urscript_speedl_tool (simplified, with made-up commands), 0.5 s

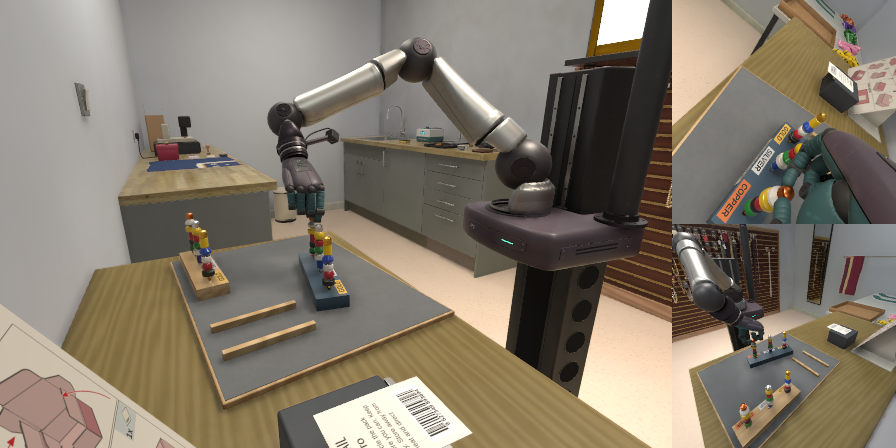R -55 219 721, 0 100 0, 39 1 -92, 3, tips 17 33 106, 18 58 107, 7 44 67, -10 42 60, -22 40 54. Base. Camera 334, -1 30 96, 100 2 0

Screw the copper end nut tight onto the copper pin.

speedl(in_tool([-0.001, -0.002, 0.001, 0.00, 0.01, 1.94]), a=5)
rq_move(255)
set_thumb([0.001, 0.002, -0.001])
set_index([0.002, -0.004, -0.001])
set_middle([0.000, 0.000, -0.004])
set_ring([0.000, 0.002, -0.003])
set_little([0.001, 0.002, -0.002])
set_base([0.000, 0.000, 0.000])
